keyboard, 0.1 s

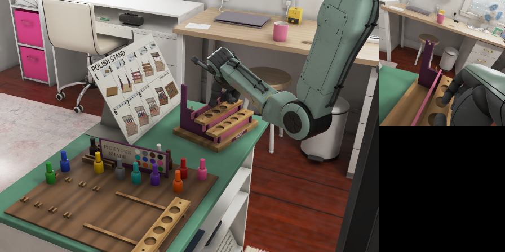R 117 686 1411, -23 95 19, 64 0 77, 9, tips 22 36 129, 23 77 131, 8 52 89, -13 49 79. Base. Camera 803, 1 48 88, 100 -2 0

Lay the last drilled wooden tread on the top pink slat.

> a6 r1 s17
